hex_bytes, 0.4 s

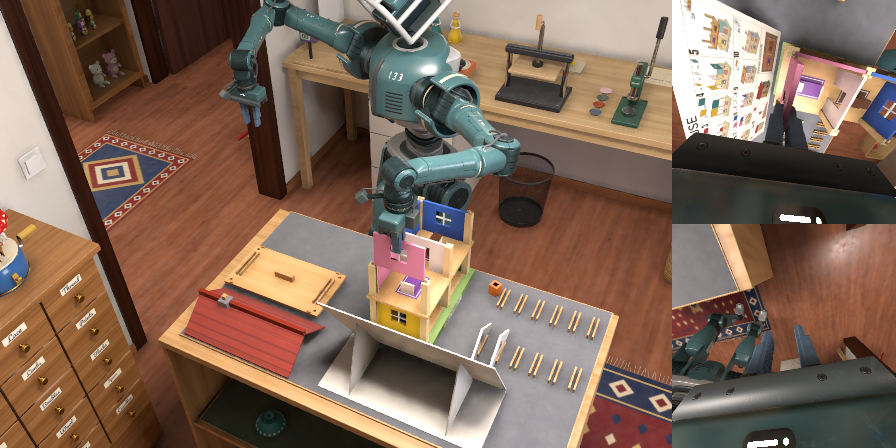R -337 1133 1847, 0 100 0, -87 0 50, 30. L 75 1082 1178, -1 100 0, 49 0 87, 5. Base. Camera 1419, -4 65 76, 100 6 0

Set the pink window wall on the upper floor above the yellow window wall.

800800800800800800BA57FD7FF855800800800FFD800800800
